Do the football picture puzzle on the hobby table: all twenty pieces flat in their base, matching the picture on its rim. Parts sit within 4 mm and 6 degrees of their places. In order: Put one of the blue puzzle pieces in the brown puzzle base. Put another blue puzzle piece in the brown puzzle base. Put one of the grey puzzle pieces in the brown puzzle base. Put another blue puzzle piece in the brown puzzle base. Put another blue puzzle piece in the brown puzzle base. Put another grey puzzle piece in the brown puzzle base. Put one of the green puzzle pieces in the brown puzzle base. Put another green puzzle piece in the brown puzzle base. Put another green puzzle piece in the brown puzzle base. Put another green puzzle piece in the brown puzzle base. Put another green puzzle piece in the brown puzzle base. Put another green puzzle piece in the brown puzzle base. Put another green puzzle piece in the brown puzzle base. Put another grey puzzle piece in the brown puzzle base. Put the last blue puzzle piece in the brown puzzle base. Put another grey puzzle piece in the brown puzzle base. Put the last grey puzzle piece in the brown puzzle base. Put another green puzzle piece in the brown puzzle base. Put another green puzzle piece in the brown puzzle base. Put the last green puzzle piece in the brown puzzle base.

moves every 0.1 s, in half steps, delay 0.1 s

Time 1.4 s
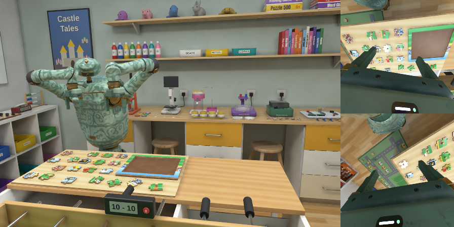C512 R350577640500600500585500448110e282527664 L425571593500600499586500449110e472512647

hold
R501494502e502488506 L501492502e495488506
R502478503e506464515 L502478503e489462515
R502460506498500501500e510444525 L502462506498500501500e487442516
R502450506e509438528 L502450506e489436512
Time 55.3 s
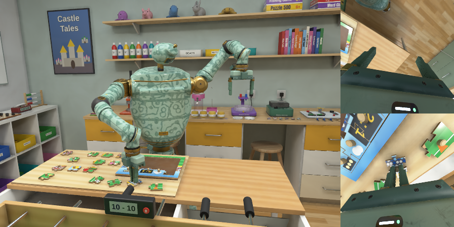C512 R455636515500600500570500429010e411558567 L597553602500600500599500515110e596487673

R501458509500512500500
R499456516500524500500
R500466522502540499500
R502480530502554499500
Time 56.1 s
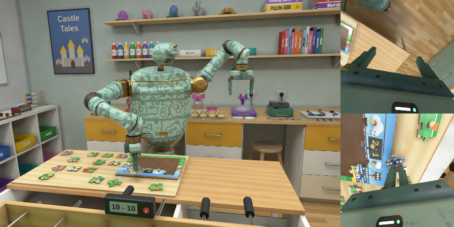C512 R456626525500600499515499401010e402553569 L597553602500600500599500515110e596487673

R503498539501572502500
R504500541503572500500
R504500541502572499500
R503498539500572500500
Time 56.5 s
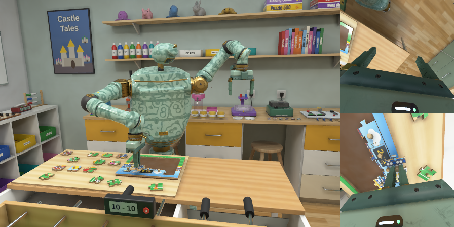C512 R457626534500600500460500408010e397555571 L597553602500600500599500515110e596487673

R503498539500572500500
R503500539502572499500
R504500541503572500500
R503500542501574502500
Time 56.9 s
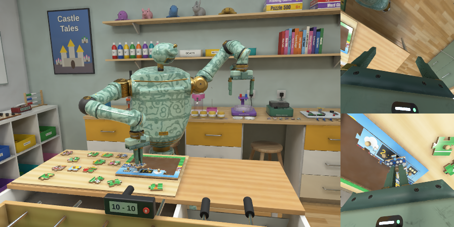C512 R457626543500600500418500443010e393558573 L597553602500600500599500515110e596487673

R503500542500572500500
R503498539502570499500
R501500533502562499500
R502504528500550500500e497524509
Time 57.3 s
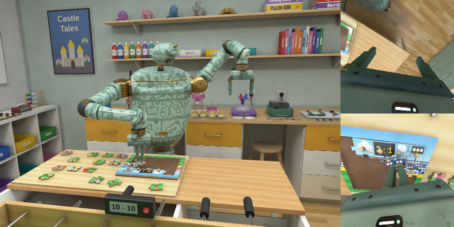C512 R458626551500600500400500494010e391562575 L597553602500600500599500515110e596487673

R502508520501536502500
R502512513501522502500
R502510506500512500500
R500506503
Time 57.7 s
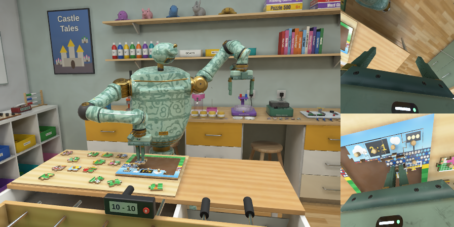C512 R459628555500600500402500518010e390567577 L597553602500600500599500515110e596487673

hold
hold
hold
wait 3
R503510500
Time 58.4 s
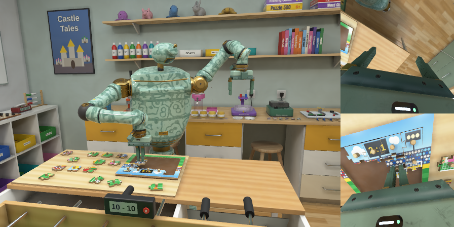C512 R459629555500600500402500519010e390567577 L597553602500600500599500515110e596487673

R504520502
R501524502
R500524500
R500520500
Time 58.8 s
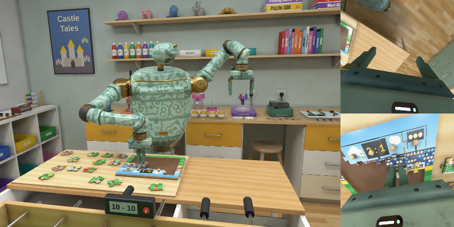C512 R459633555500600500402500519010e391569577 L597553602500600500599500515110e596487673

R500514500
R498508501
hold
hold
R498504501500502500524
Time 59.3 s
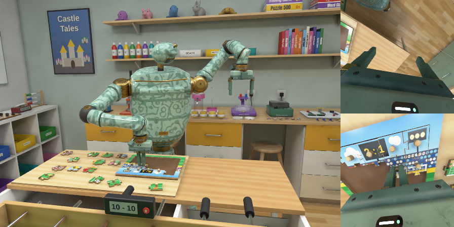C512 R459635555500600500402500519010e391571578 L597553602500600500599500515110e596487673

hold
hold
hold
R498498501
R498484501
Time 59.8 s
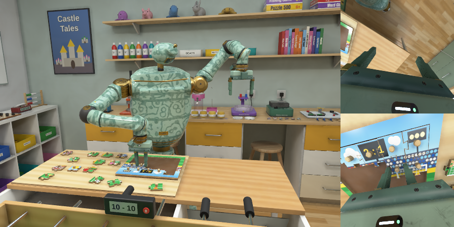C512 R459636555500600500402500519034e391571578 L597553602500600500599500515110e596487673

R497470502
R482464510
R463468516
R436478527
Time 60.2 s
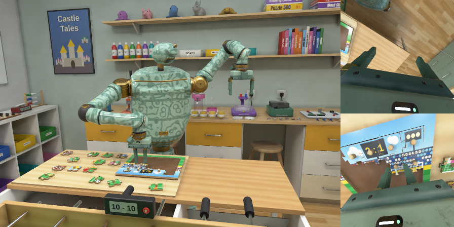C512 R457631556500600500402500520034e389568578 L597553602500600500599500515110e596487673

R416488537
R402496544
R394500547
R403502543
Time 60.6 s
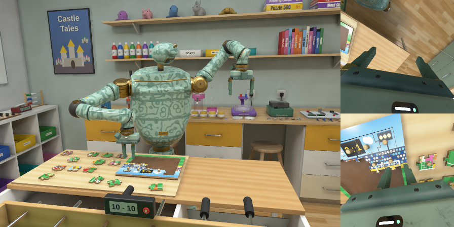C512 R440627564500600500402500520034e372564589 L597553602500600500599500515110e596487673

R422504535
R446508523
R466512514
R481512508
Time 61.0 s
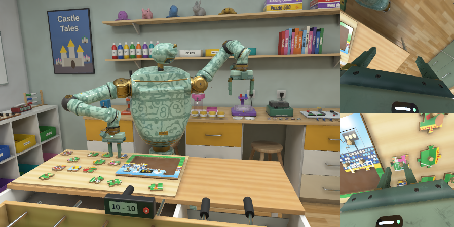C512 R422629572500600500402500520034e359559604 L597553602500600500599500515110e596487673

R492508503
hold
R500500500
hold
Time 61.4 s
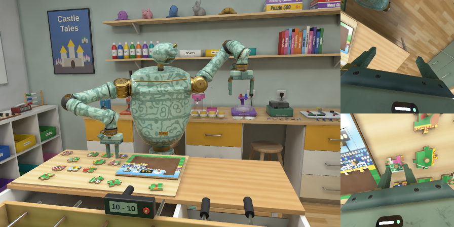C512 R420630573500600500402500520034e358559606 L597553602500600500599500515110e596487673

hold
R504514502
R506530501
R504530499
R501520502
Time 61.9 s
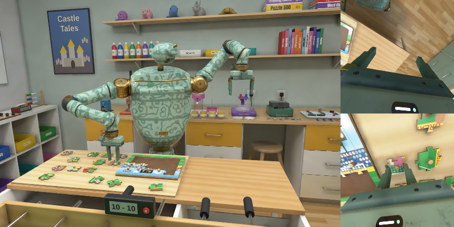C512 R420635573500600500402500520034e358561605 L597553602500600500599500515110e596487673

R501510502
hold
hold
hold
R498498501500500500466
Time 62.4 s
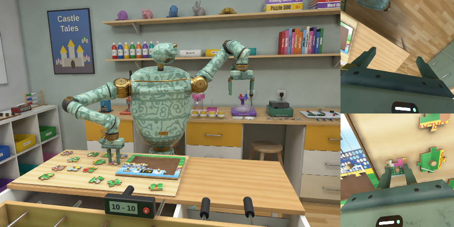C512 R421637573500600500402500520034e359562605 L597553602500600500599500515110e596487673

hold
hold
R500500500
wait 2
R500486500
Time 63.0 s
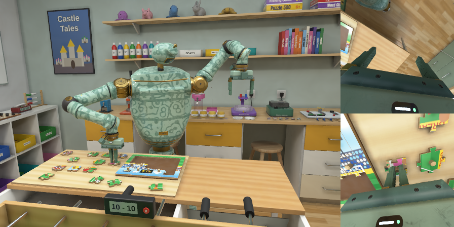C512 R421637573500600500402500520010e359562605 L597553602500600500599500515110e596487673

R501472502500498500500
R507460503500488500500
R514454500500476500500
R523466498500462500500
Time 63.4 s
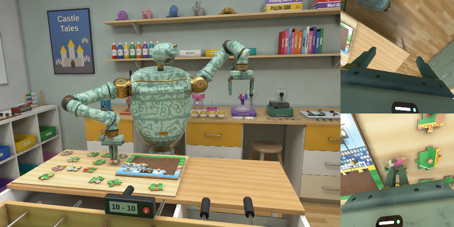C512 R421631573500600500401500516010e358560605 L597553602500600500599500515110e596487673

R532482497500450500500
R538492498500440500500
R539498497500434500500
R541500496500434500500
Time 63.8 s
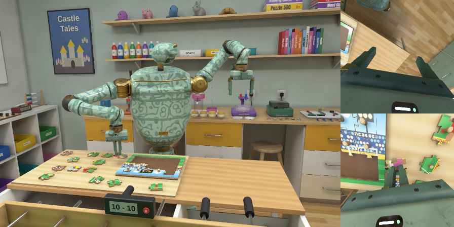C512 R428626572500600500402500479010e362560599 L597553602500600500599500515110e596487673

R542498497499434498500e530494462
R542498497499432498500
R540498499500432500500
R540500499500434500500
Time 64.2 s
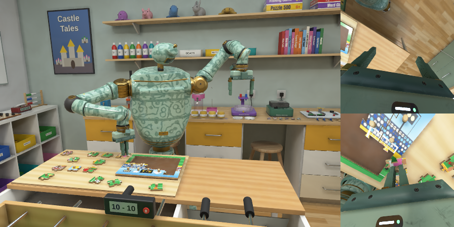C512 R437626571500600500426500433010e368559591 L597553602500600500599500515110e596487673

R540500499499436498500
R536500499499442498500
R530502498500452500500
R522508500500468500500
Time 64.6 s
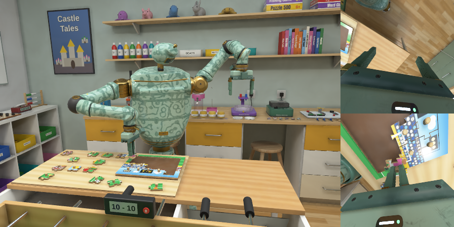C512 R446627571500600500466500406010e376558584 L597553602500600500599500515110e596487673

R512512499500480500500
R506510501500490500500
R503506500499496498500
hold
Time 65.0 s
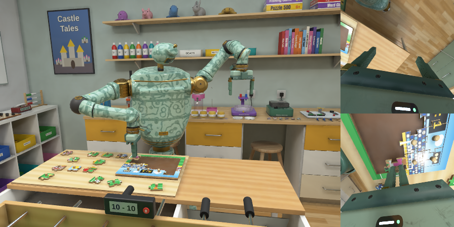C512 R449629571500600500484500401010e379559581 L597553602500600500599500515110e596487673

R498500501500500500500
hold
hold
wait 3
R501508502500498500500
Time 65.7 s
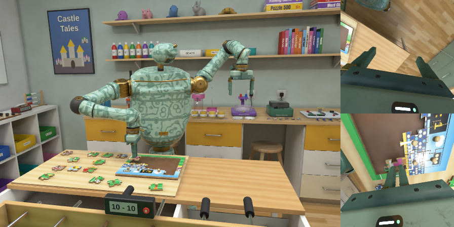C512 R449629571500600500484500401010e379559581 L597553602500600500599500515110e596487673

R500518503
R498522501
R500520500
R500518500
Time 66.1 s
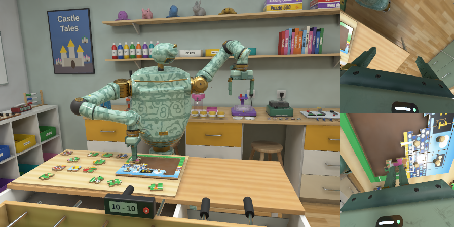C512 R449633571500600500485500401010e379561581 L597553602500600500599500515110e596487673

R500514500
R500508500
hold
hold
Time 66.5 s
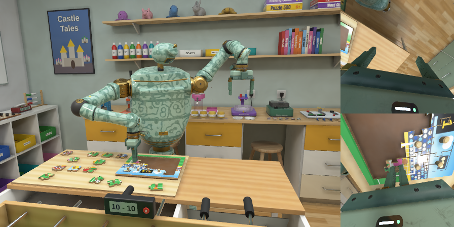C512 R449636571500600500485500401011e380562582 L597553602500600500599500515110e596487673

R500500500498500501523
hold
hold
hold
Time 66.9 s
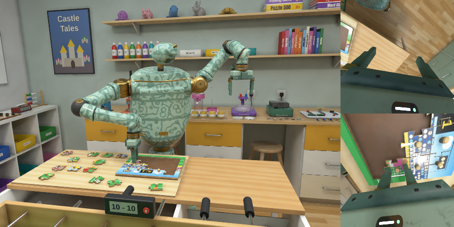C512 R449636571500600499486499401034e380563581 L597553602500600500599500515110e596487673

R498492501
R498476501
R490466502
R473466507
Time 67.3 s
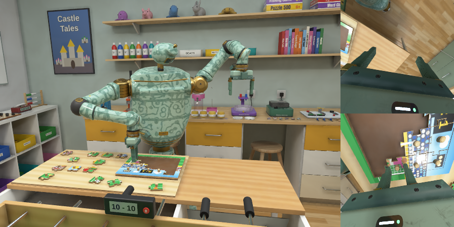C512 R449632571500600499485499401034e379561581 L597553602500600500599500515110e596487673

R451474510
R426484513
R407494516
R394498520
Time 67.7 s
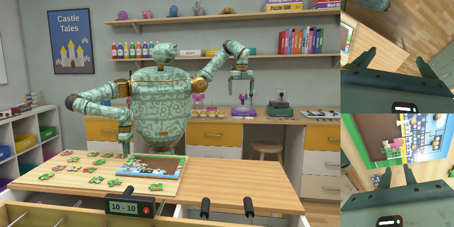C512 R436628573500600499485499401034e370557589 L597553602500600500599500515110e596487673

R388500522
R390500521
R389500519
R387500520
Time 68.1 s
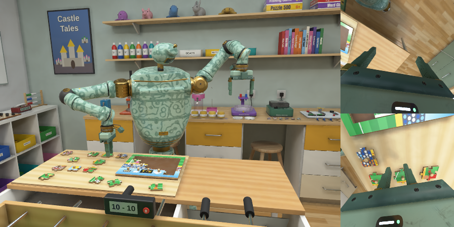C512 R411628578501600500485500401034e354551611 L597553602500600500599500515110e596487673

R387498520
R390498521
R389500519
R389500519e494486579
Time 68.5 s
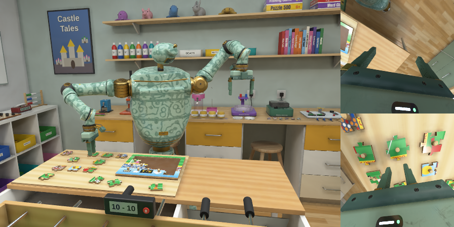C512 R383627583501600500485500401034e347544639 L597553602500600500599500515110e596487673

R398500518
R412502517
R433506512
R457512505
